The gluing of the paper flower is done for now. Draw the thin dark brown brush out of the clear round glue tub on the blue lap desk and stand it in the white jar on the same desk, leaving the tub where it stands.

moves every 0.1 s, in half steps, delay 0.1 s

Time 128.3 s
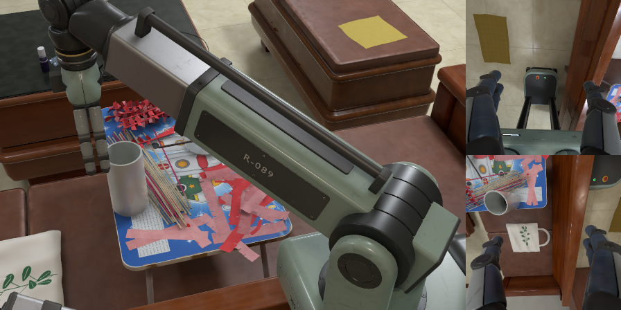C541 R441662451500600500526500403126t500425646i512574647m488574647e461609438 L432649311500600500474500597126t500575645i512426647m488426647e456597309

R501498499 L501498499
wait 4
R499498499
hold
hold
hold
R501498501500502500500t500501500i500499500m500499500
R509502514499508501500t500512500i500488500m500488500
R518506532499518504500
R530512558497532506500t500511499i500489499m500489499
R540516579496544507500t500507499i500490499m500490499
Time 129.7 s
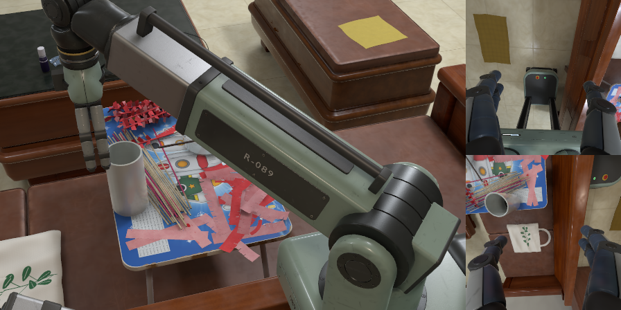C541 R442663453499600499522500403112t500434646i512564647m488564647e462610440 L432649311500600500474500597126t500575645i512426647m488426647e456597309

R546522596494556508500t500506500i500489500m500489500
R551526605493562510500t500506500i500488500m500488500
R553528609492566509500t500506500i500488499m500488499
R553530606492568509500t500507500i500488495m500488495
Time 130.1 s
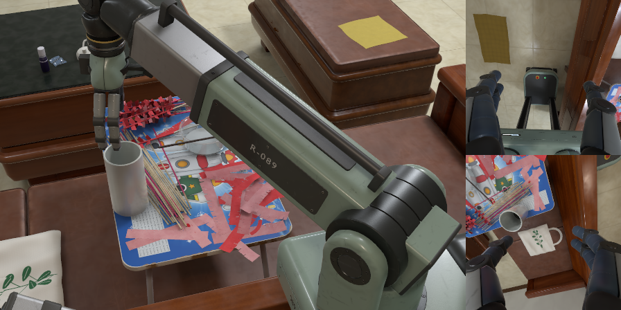C541 R448666467494600497495497400092t500443646i512552647m488552647e470613453 L432649311500600500474500597126t500575645i512426647m488426647e456597309

R548532602489570509500t500508500i500488489m500488489
R546532596489570509500t500509499i500494493m500494493 L499500499
R543534590487570507500t500509496i500496493m500496493
R540534585486568506500t500509492i500498496m500498496
